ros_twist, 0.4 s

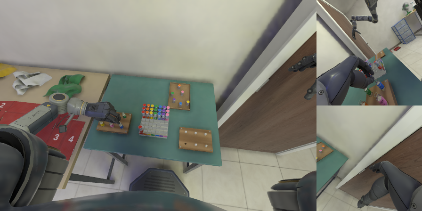R 452 -420 1211, 0 0 -100, 100 0 0, 96, tips 15 -12 123, 21 106 124, 4 106 125, -13 107 122, -28 104 102. L 345 236 963, 3 -53 -85, -5 85 -53, 2, tips 16 -38 125, 23 -56 126, 6 -54 125, -10 -43 56, -22 -42 51. Base. Head 7 59. Camera 100 8 1555, 51 6 -86, 12 -99 0

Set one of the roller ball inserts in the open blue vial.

right_twist: {linear: {x: 0.000, y: 0.000, z: 0.000}, angular: {x: 0.00, y: 0.00, z: 0.00}}
right_gripper: {position: 0.096}
right_thumb: {thumb_x: 0.000, thumb_y: 0.000, thumb_z: 0.000}
right_index: {index_x: 0.000, index_y: 0.000, index_z: 0.000}
right_middle: {middle_x: 0.000, middle_y: 0.000, middle_z: 0.000}
right_ring: {ring_x: 0.000, ring_y: 0.000, ring_z: 0.000}
right_little: {little_x: 0.000, little_y: 0.000, little_z: 0.000}
left_twist: {linear: {x: -0.001, y: -0.001, z: -0.022}, angular: {x: 0.00, y: 0.00, z: 0.00}}
left_gripper: {position: 0.000}
left_thumb: {thumb_x: 0.000, thumb_y: 0.000, thumb_z: 0.000}
left_index: {index_x: 0.000, index_y: 0.000, index_z: 0.000}
left_middle: {middle_x: 0.000, middle_y: 0.000, middle_z: 0.000}
left_ring: {ring_x: 0.000, ring_y: 0.000, ring_z: 0.000}
left_little: {little_x: 0.000, little_y: 0.000, little_z: 0.000}
cmd_vel: {linear: {x: 0.000, y: 0.000}, angular: {z: 0.000}}
head: {pan: 0.00, tilt: 0.00}
